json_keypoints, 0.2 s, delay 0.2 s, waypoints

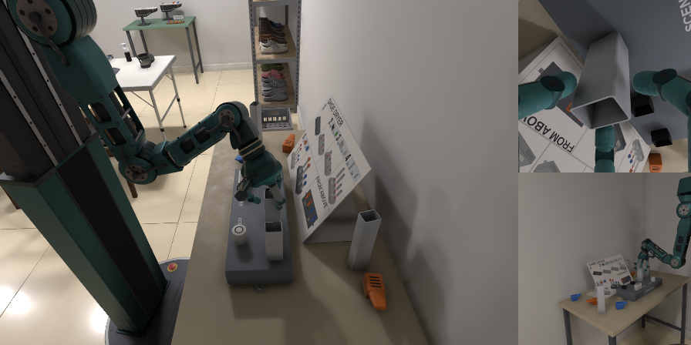R 445 49 161, 15 18 -97, -67 74 3, 55, tips 0 -35 153, 31 18 153, -31 18 152. Base. Camera 553 -496 689, -19 76 -62, 98 20 -6
{"arm": {"points": [426.8, 27.1, 277.9, 470.1, 21.1, 160.0, 420.0, 76.6, 162.5], "thumb": [0.0, -35.5, 152.6], "index": [31.0, 17.9, 152.6], "middle": [-31.0, 17.9, 152.3]}, "base": [0.0, 0.0, 0.000]}

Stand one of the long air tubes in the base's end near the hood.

{"arm": {"points": [415.6, 46.0, 308.0, 470.0, 38.1, 194.4, 435.0, 107.8, 199.7], "thumb": [0.0, -37.2, 152.6], "index": [32.7, 18.7, 152.6], "middle": [-32.5, 18.6, 152.4]}, "base": [-0.2, 0.0, 0.000]}
